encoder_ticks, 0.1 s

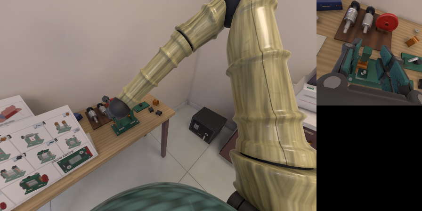R joints 134 13 52 129 48 46 113, 631 138 926, 66 35 -67, 47 -88 -1, 42. Torso joints 502. Camera 133 -20 1360, 74 -17 -65, -23 -97 0
3574,2195,2645,3518,2596,2568,3335,42,502

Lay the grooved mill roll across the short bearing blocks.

3640,2173,2617,3463,2756,2483,3214,58,502
